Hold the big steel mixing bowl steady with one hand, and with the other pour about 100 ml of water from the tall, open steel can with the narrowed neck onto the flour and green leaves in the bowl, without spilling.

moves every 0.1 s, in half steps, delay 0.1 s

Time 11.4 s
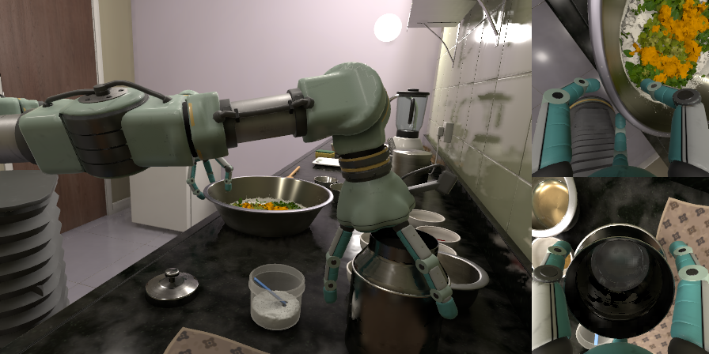C513 R540560359531595498447516417142t500418647i571541647m429541647e451514357 L463570491532594489588466468067t500541647i536479646m464479646e383519532

hold
hold
hold
hold
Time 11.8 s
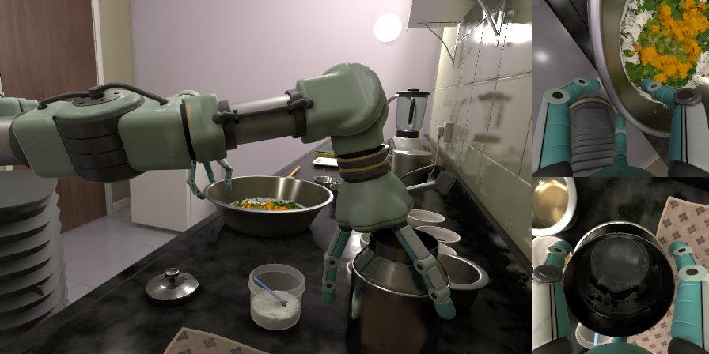C513 R540561359531595498447516417142t500418647i571541647m429541647e451515356 L463570491532594489588466468067t500541647i536479646m464479646e383519532

Ri497498500m503498500 Lt500496500i497502500m503502500
Ri496498500m504498500 L500498500t500495500i496502500m504502500
Ri496498500m504498500 L501496498t500495500i496502500m504502500
Ri496498500m504498500 L502496499t500495500i496502500m504502500
Ri496498500m504498500 L502496499t500495500i496502500m504502500
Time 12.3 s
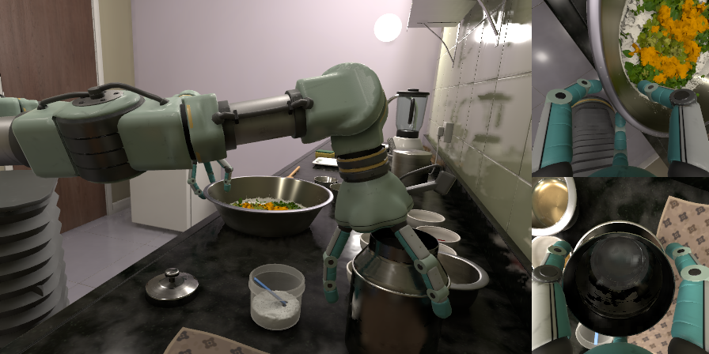C513 R540561359531595498447516417140t500418647i565538647m435538647e451515356 L464570490532594489588466468056t500535647i532482646m468482646e383519531

Ri497498500m503498500 L502498499t500495500i496502500m504502500
Ri497498500m503498500 L502498499t500495500i496502500m504502500
Ri497498500m503498500 L502498499t500495500i496502500m504502500
Ri497498499m503498499 Lt500495500i496502500m504502500
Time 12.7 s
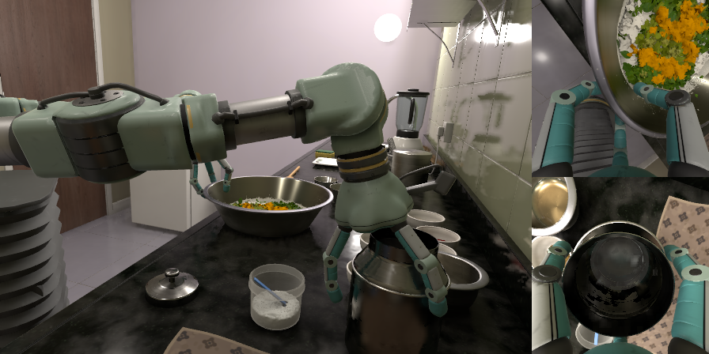C513 R540561359531595498447516417133t500418647i561535647m439535647e451515356 L465570490532594489588466468045t500529647i527484646m473484646e384519531

Ri497498499m503498499 L501498498t500495500i496502500m504502500
Ri497498500m503498500 L501498498t500495500i496502500m504502500
Ri499500500m505497500 L502498499t500495500i496502500m504502500
Lt500495500i496503500m504503500
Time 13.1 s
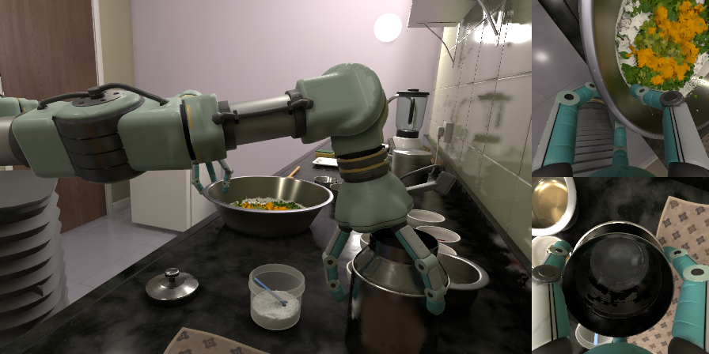C513 R540561359531595498447516417128t500418647i559534646m443533647e451515356 L465570490532594489588466468034t500522647i522487646m478487646e384519530

Rm504498500 Lt500495500i496503500m504503500
Rm505497500 Lt500495500i496503500m504503500
Lt500495500i496502500m504502500
Rm505497500 Lt500495500i496502500m504502500
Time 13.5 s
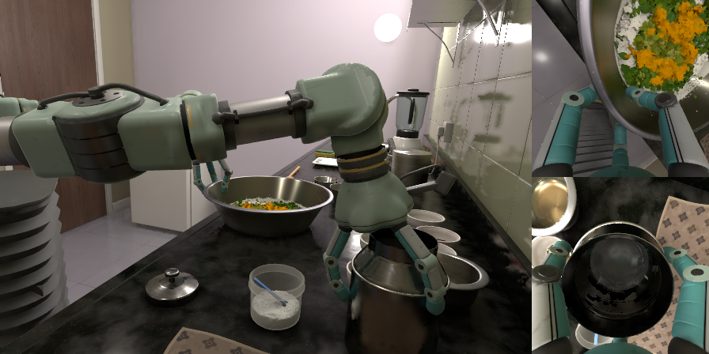C513 R540561359531595498447516417124t500418647i559534646m448530646e451515356 L466570490532594489588466468022t500516647i518490646m482490646e384519530

Rt500510502i491494501m508495500 Lt500495500i496502500m504502500
Rt500525504i472483500m526485497 Lt500495500i496502500m504502500
Rt500537503i455474493m542476489 Lt500497500i496502500m504502500
R493496502501500498500t500535501i450472488m548474484 Lt500500499i496503500m504503500
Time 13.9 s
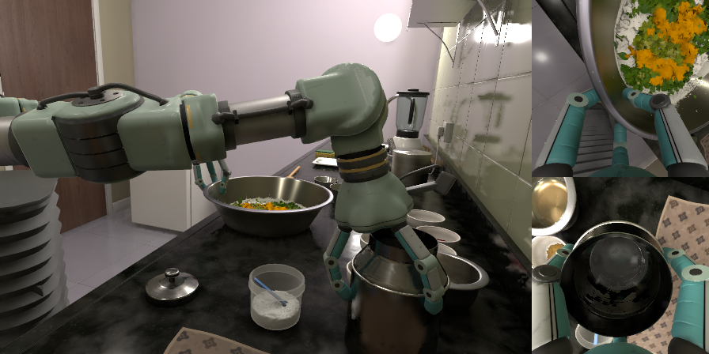C513 R540561359531595498447515417113t500428648i556532647m451528646e451515356 L466570490532594489588466468013t500511647i514492647m487492647e384519530

Ri450472488 Lt500493497i494504497m506504497
Ri449472488 Lt500481489i480512486m520512486
Rm546475485 Lt500471480i469519473m530518473
Ri449473489 Lt500468476i471520472m528519473
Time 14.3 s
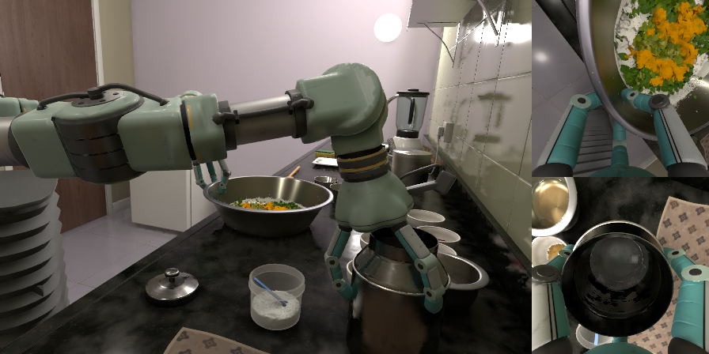C513 R540560359531595498447516417112t500428648i556532647m452528646e451515355 L466570490533594488588465468000t500509646i506494642m495495642e384519530

Lt500469477i475518477m524518478
Lt500470478m523518479
Rt500533502i449474489m547476485 L494496500t500471479
hold
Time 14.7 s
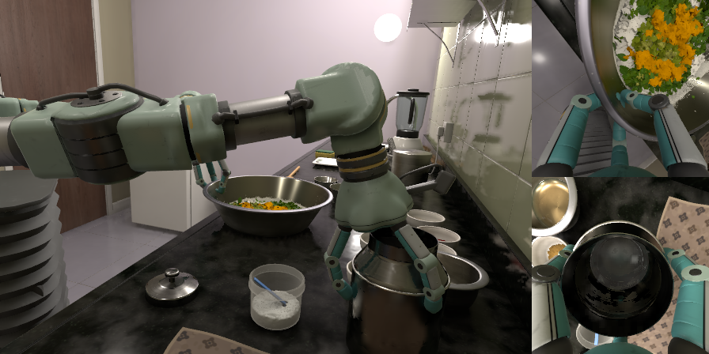C513 R540560359531595498447516417112t500429648i556533647m452528646e451515355 L466570490534593488588464469000t500509645i506495642m495495641e384519531

Lt500470478i476519478m522519479
Ri448474489m548476485
hold
Ri448475489m548477485 L496498499
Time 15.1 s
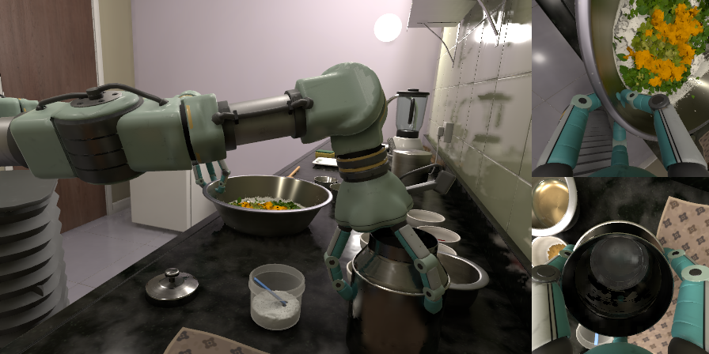C513 R540560359531595498447516417112t500429648i556533647m452529646e451515355 L466569490534593488588464469000t500509645i506495642m495495641e383519531

Li477519479m521519480
hold
R492496500t500532502i448476489
R492492500
